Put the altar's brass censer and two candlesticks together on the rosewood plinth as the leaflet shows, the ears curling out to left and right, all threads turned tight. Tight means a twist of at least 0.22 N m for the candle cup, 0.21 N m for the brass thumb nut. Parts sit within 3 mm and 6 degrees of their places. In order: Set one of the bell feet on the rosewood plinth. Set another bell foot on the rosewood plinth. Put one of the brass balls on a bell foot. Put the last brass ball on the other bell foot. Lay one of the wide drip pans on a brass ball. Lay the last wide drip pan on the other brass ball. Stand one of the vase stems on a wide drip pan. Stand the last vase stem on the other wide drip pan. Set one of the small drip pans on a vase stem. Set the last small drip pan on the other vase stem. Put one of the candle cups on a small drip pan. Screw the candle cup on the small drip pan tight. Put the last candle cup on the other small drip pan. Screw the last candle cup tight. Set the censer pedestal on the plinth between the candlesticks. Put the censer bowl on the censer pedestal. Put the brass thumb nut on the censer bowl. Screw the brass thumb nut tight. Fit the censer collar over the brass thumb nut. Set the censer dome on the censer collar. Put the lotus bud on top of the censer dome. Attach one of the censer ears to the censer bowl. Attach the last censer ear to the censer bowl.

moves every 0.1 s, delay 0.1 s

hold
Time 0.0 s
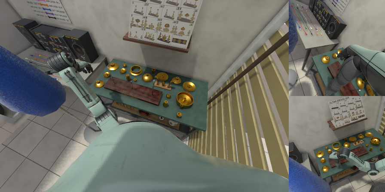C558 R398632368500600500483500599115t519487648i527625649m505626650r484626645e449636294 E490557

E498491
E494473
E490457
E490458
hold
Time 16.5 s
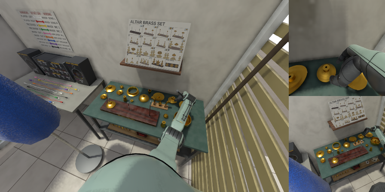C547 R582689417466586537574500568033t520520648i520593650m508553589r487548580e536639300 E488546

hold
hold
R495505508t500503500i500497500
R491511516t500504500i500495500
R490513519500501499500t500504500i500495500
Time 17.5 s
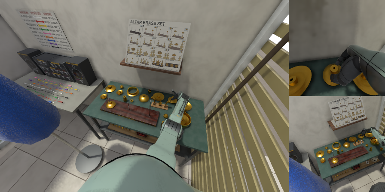C547 R576697426467587537574500567023t519526648i520584650m508553589r487548580e535632308 E488546

R499501502t500503500i500495500
Rt500504500i500501500
R499500500i500501500
Rt500504501
Rt500504500
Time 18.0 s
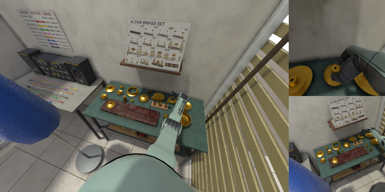C547 R576698427467587537574500567017t519531648i520582650m508553589r487548580e535631309 E488546

Rt500504500
Rt500501500i500499500
Rt501508498i501490498m500500499r500501498
Rt501517495i502482495m500499496r500500496
Rt502523493i503477493
R500498500m500500496r500500496
R498493500m500500496r500500497
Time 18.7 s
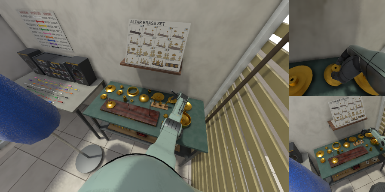C547 R576698427467587537574500567012t520535648i520580650m508552586r487548576e535631309 E488546

R495486500501499500500m500500496r500500497
R484478499501498500500m500500496r500501497
R473474497500497500500
R465471495500496500500t504522493m500500496r500501497
R461469494500496500500
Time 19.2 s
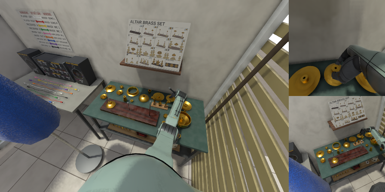C547 R567688426466587536572499569012t518535648i520580650m508552580r487549572e530638305 E488546

R460467492500497501500m500501497r500501497
R461464491500497501500
R461461488500497501500
R463460485500497500500m500501499r500502499
R465460482
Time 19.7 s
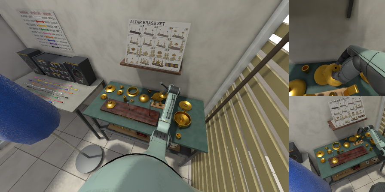C547 R546670420464587535569499572012t518535648i520580650m508553577r487550568e520647299 E488546

R467459480
R470459477499499501500
R472459474499500501500
R474460471
R475462468499501501500
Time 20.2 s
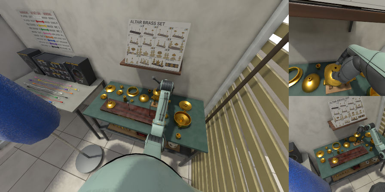C547 R531650409464587535569499572012t518535648i520580650m508554576r487552568e513651295 E488546

R477465464499502501500
R479468460499502500500
R479474455499502500500
R479481453499502501500
R482493457499502501500
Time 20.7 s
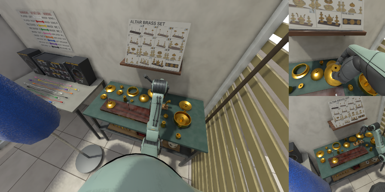C547 R517631386466586537573499569012t518535648i520580650m508554576r487552568e508654292 E488546

R484503463499502500500
R490509475
R495510489
R499507497t505522493
hold
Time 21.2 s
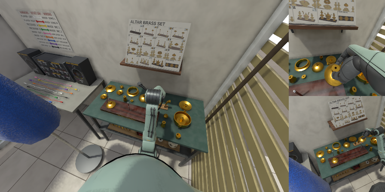C547 R511634372467587538575499567012t518535648i520580650m508554576r487552568e504660282 E488546

hold
R500499499
hold
hold
hold
R500499500
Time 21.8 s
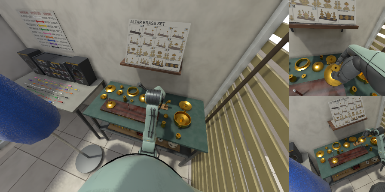C547 R511635372467587537574500567012t520535648i520580650m508554576r487552568e504660282 E488546

R499501500
R499502501
R499503501
R500503500
R500504500
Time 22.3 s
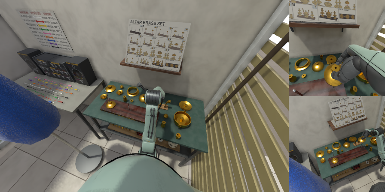C547 R511636372467587537574500567012t520535648i520580650m508554576r487552568e503660281 E488546

R500504500
R500504499
R500505499
R500499501
hold
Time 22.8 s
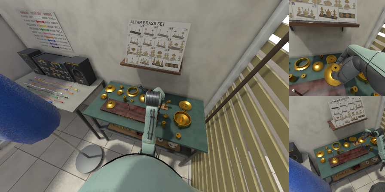C547 R511637372467586538574499567012t520535648i520580650m508554576r487552568e503661280 E488546

hold
hold
hold
hold
R500495499
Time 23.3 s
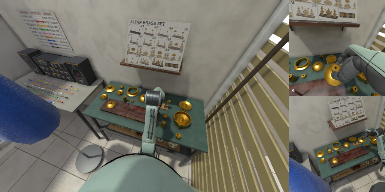C547 R511637373467587537574499567012t520536648i520580650m508554576r487552568e503661280 E488546

R500492499
R500493500
hold
R500499499
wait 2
Rt503521493i504478493
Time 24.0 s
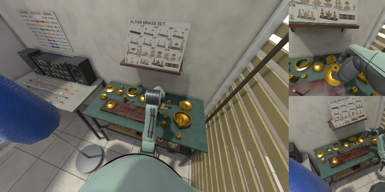C547 R511635372467587537574500567012t520536648i520580650m508554576r487552568e503660282 E488546

R500501500
R501504500
R501505499
R500504499
R500504499
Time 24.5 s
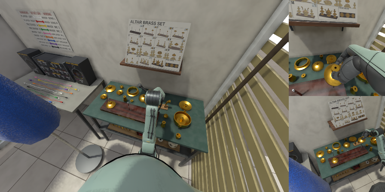C547 R511637372467587537574500567012t520535648i521580650m508554576r487552568e503661280 E488546

R500505499
hold
hold
hold
hold
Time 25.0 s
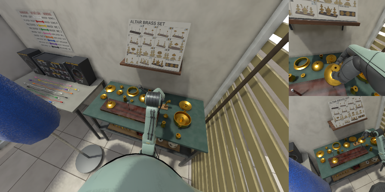C547 R511639372467587537574499567012t519536648i521580650m508554576r487552568e503662278 E488546

hold
R499507500
R499517500
R500530499
R500541499
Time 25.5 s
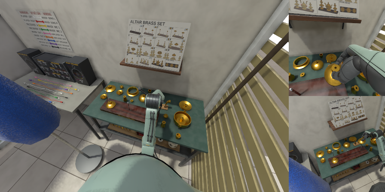C547 R511644373467587537574499567012t519536648i521580650m508554576r487552568e502663275 E488546

R499548499
R499551499
R499552499
R499552499
R499549499
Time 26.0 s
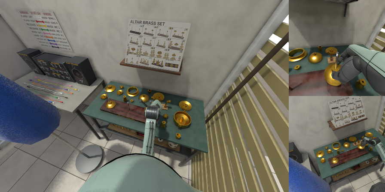C547 R511672373467587537574500567012t519536648i521581650m508554576r487552568e500668257 E488546

R499542499
R499530499t505520494
R499519499
R499508499
R499502499
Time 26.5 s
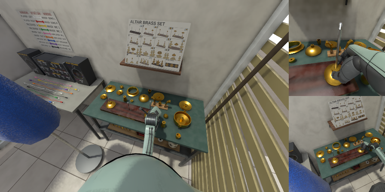C547 R511689373467587537574500567012t519536648i521581650m508554576r487552568e498669248 E488546

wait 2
R499501499t502510497i501488497
Rt499500500i500499500
Rt500499500i500501500
R499501500
R499501500t500499500i500500499
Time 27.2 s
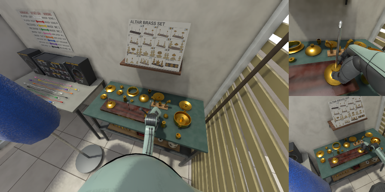C547 R511689373467587538574499567014t519535648i521583650m508554576r487552568e498670247 E488546

R500500499t500499500
R505496494t500495500i500503500m500500501r500500501
R510492489t500489500i499508500m500499506r500498505
R515489484500501500500t500486500i499512500m500498509r500499506
R520488481500503500500t500486500i499512500m500498509r500499506
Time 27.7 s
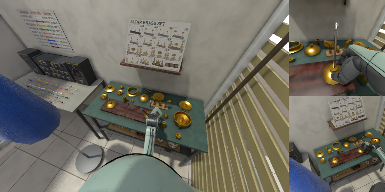C547 R513688370467587537574499567021t519530648i520587650m508554578r487552569e498670245 E488546

R529490482500508500500t500489500m499500507r500499506
R536493484500514500500i500503500r500498505
R540497488500517500500m500500503r500498504
R541502492499517500500
R541510497499517500500m500500501
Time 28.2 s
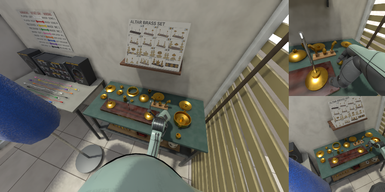C547 R530683361474586544586499552042t519514648i520599650m508553589r487549578e498670242 E488546

R539517501500517500500
R532521505500515499500
R523521508500512499500
R513516507500509499500
R505510506500505499500
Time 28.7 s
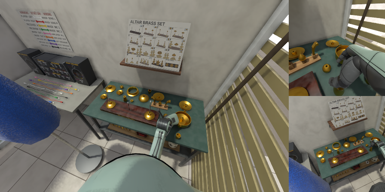C547 R548691362486586548596500528042t519514648i520599650m508552590r487548579e500670246 E488546

hold
R500502501500501500500t500500501
hold
Ri499501500
hold
